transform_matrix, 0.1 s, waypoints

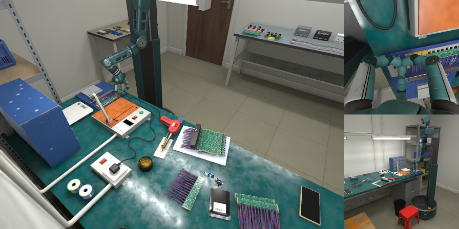R 220 -230 784, 7 -12 -99, 7 -99 12, 2, tips 0 -9 137, 8 4 137, -8 5 136. Base. Camera 1396 -67 1560, -74 14 -66, 19 98 0
matrix: 0.996 0.065 0.065 0.220 0.073 -0.991 -0.116 -0.230 0.057 0.120 -0.991 0.784; gripper: 0.002; thumb: 0.000 -0.009 0.137; index: 0.008 0.004 0.137; middle: -0.008 0.005 0.136
base: 0.000 0.000 0.000

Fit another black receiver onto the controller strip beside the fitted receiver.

matrix: 0.797 0.599 0.077 0.225 0.603 -0.787 -0.129 -0.235 -0.017 0.150 -0.989 0.784; gripper: 0.001; thumb: 0.000 -0.008 0.136; index: 0.006 0.004 0.135; middle: -0.007 0.004 0.135
